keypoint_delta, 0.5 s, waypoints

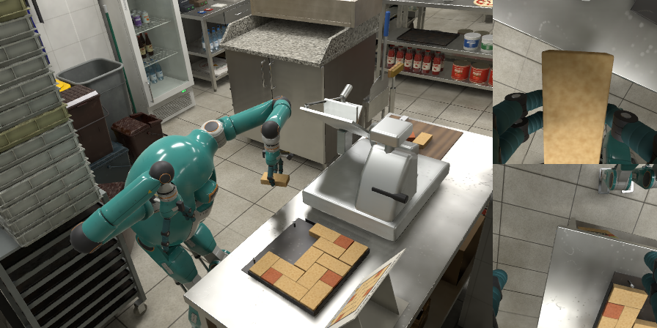R -330 929 1026, 0 100 0, 42 0 91, 126, tips 0 -75 146, 12 74 147, -12 74 147. L -3 1060 1447, 0 100 1, -35 0 -94, 49, tips 0 33 145, 12 -33 146, -12 -33 146. Base. Camera 1190, -6 56 83, 99 12 0

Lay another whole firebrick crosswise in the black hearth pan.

R500500500500500500500500500i500500500 L510535303493500521507500480t500474492i500520495m500520495 B500500500
